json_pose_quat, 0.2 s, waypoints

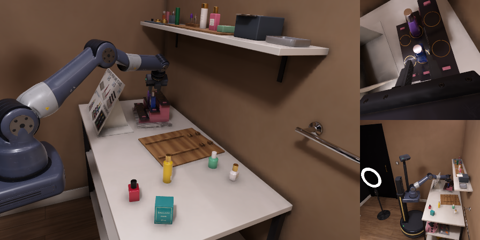R 733 299 199, 20 55 -81, 94 -33 0, 33. Base. Camera 48 -845 605, 56 73 -40, 81 -59 7
{"arm": {"position": [0.733, 0.299, 0.199], "rotation": [0.178, -0.777, -0.549, -0.252], "gripper": 0.033}, "base": [0.000, 0.000, 0.000]}

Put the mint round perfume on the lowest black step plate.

{"arm": {"position": [0.737, 0.271, 0.189], "rotation": [0.130, -0.770, -0.564, -0.268], "gripper": 0.066}}
